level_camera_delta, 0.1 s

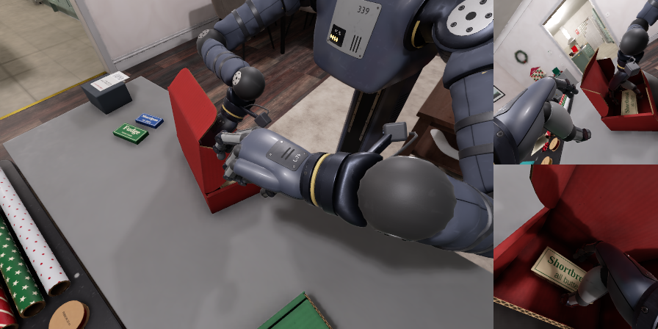R -97 495 441, 0 100 0, -89 0 -45, 77, tips 15 1 124, 24 92 125, 6 93 125, -10 40 65, -22 40 58. L -15 301 248, -42 85 32, 68 53 -51, 75, tips 15 -1 124, 24 -92 126, 6 -91 125, -10 -40 66, -21 -39 60. Base. Camera 526, -4 75 66, 100 5 0

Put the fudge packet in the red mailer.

R507460504500500500501t500500500i500500500m500499501r500500500l500500500 L500500500500500500501t499501500i500500500m500500500l500500500 B500500500
